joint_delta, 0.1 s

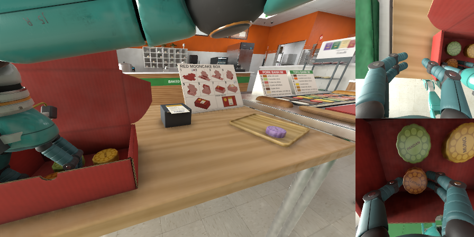R joints 97 4 -81 64 -96 80 -9, 431 162 29, 6 1 -100, -1 -100 -1, 46, tips 0 -32 145, 12 30 146, -12 32 146. L joints 69 87 -55 120 -99 76 -37, 455 317 143, 31 0 -95, 1 -100 0, 29, tips 0 24 146, 12 -22 146, -12 -22 146. Torso joints 477. Base. Head -17 22. Camera 197 -27 228, 89 -27 -38, -30 -96 0

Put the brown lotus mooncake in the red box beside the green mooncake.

R500500500501500500501498i500499500m500499500 L500500500500500500500501t500499500i500500500m500500500 B500500500
